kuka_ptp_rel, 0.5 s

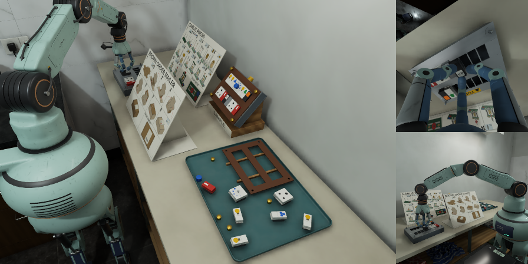R joints 29 59 57 3 60 21, 577 -321 85, 0 1 -100, 63 -77 -1, 21, tips 0 -20 145, 16 9 145, -15 9 145. Torso joints 317. Base. Camera -855 -244 792, 73 -25 -64, -32 -95 0

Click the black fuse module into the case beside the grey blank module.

PTP_REL {A1 -0.08, A2 0.49, A3 0.06, A4 -0.10, A5 -0.67, A6 0.96}
GRIP(24.2)
SET_thumb({thumb_x 0.0, thumb_y -2.3, thumb_z 1.1})
SET_index({index_x 3.0, index_y 1.8, index_z 1.7})
SET_middle({middle_x -4.1, middle_y 2.8, middle_z 2.3})
